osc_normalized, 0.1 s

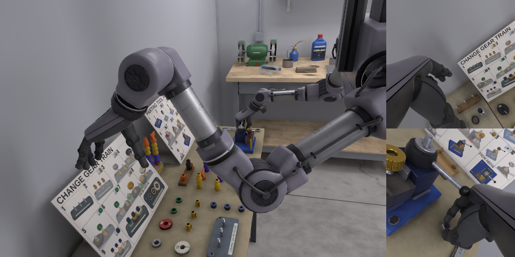R 451 -525 16, 0 0 -100, 96 27 0, 3, tips 14 34 124, 22 60 125, 5 44 67, -11 40 59, -27 37 54. L 593 425 437, 0 0 -100, -100 0 0, 96, tips 15 12 123, 26 -105 124, 5 -106 125, -16 -106 122, -40 -102 103. Base. Camera 272 868 759, 28 -85 -45, -96 -28 -8

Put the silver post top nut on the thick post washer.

[0.014, 0.003, 0.031, 0.000, 0.000, 0.000, 1.00, 0.000, 0.000, 0.000, 0.000, 0.000, 0.000, 0.000, 0.000, 0.000, 0.000, 0.000, 0.000, 0.000, 0.000, 0.000, 0.000, 0.000, 0.000, 0.000, 0.000, 0.000, -1.00, 0.000, 0.000, 0.000, 0.000, 0.000, 0.000, 0.000, 0.000, 0.000, 0.000, 0.000, 0.000, 0.000, 0.000, 0.000, 0.000, 0.000, 0.000]
